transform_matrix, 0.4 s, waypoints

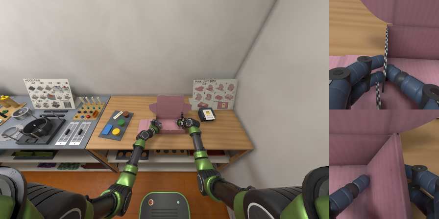R 699 -158 33, 69 -15 -70, -1 -98 19, 29, tips 0 -26 144, 12 23 146, -12 17 146. L 671 77 51, 90 -1 -44, -3 -100 -3, 0, tips 0 8 144, 12 -6 147, -12 -6 145. Base. Head 0 48. Camera 107 0 838, 67 0 -74, 0 -100 0
right matrix: 0.719 -0.008 0.695 0.699 0.129 -0.981 -0.145 -0.158 0.683 0.194 -0.704 0.033; gripper: 0.029; thumb: 0.000 -0.026 0.144; index: 0.012 0.023 0.146; middle: -0.012 0.017 0.146
left matrix: 0.441 -0.030 0.897 0.671 -0.044 -0.999 -0.012 0.077 0.896 -0.034 -0.442 0.051; gripper: 0.000; thumb: 0.000 0.008 0.144; index: 0.012 -0.006 0.147; middle: -0.012 -0.006 0.145
base: 0.000 0.000 0.000
head: 0.001 0.837

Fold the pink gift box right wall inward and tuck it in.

right matrix: 0.719 -0.010 0.695 0.701 0.043 -0.997 -0.059 -0.166 0.694 0.072 -0.717 0.030; gripper: 0.000; thumb: 0.000 -0.001 0.136; index: 0.012 -0.002 0.137; middle: -0.012 -0.011 0.135
left matrix: 0.409 -0.015 0.912 0.668 -0.009 -1.000 -0.012 0.075 0.912 -0.003 -0.409 0.036; thumb: 0.000 -0.018 0.128; index: 0.012 0.017 0.134; middle: -0.012 0.016 0.134
head: 0.003 0.838
